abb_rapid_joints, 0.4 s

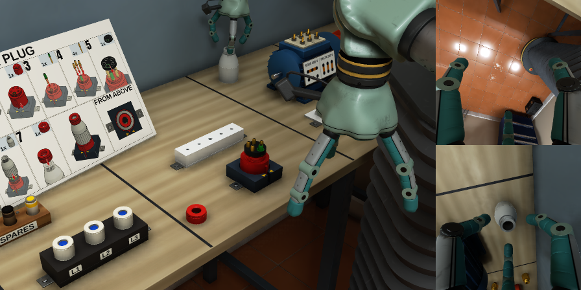R joints 105 73 -122 68 -108 83 -118, 456 -646 119, 7 -10 -99, -4 -99 9, 70, tips 0 -43 147, 37 22 147, -37 22 146. L joints 108 62 -86 117 -120 131 -80, 402 314 306, 0 0 -100, 0 -100 0, 142, tips 0 82 147, 71 -41 147, -71 -41 147. Torso joints 429. Camera 613 891 729, -7 -85 -53, -100 7 2
T_ROB_R: MoveAbsJ [104.6,72.9,-121.9,67.9,-108.3,83.3,-117.6], vmax, fine, tool0;
T_ROB_R: g_MoveTo 70.2;
T_ROB_R: Set_thumb [0.0,-43.5,146.8];
T_ROB_R: Set_index [37.2,21.5,146.9];
T_ROB_R: Set_middle [-37.0,21.5,146.3];
T_ROB_L: MoveAbsJ [108.5,61.9,-86.1,116.6,-120.3,130.7,-80.3], vmax, fine, tool0;
T_ROB_L: g_MoveTo 142.1;
T_ROB_L: Set_thumb [0.0,82.0,146.6];
T_ROB_L: Set_index [71.1,-41.0,146.5];
T_ROB_L: Set_middle [-71.1,-41.0,146.5];
Set_torso [428.7];

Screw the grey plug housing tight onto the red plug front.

T_ROB_R: MoveAbsJ [92.6,70.4,-119.8,64.1,-101.8,71.8,-114.6], vmax, fine, tool0;
T_ROB_R: g_MoveTo 69.2;
T_ROB_R: Set_thumb [0.0,-41.5,146.8];
T_ROB_R: Set_index [35.2,20.4,146.9];
T_ROB_R: Set_middle [-35.7,20.6,146.3];
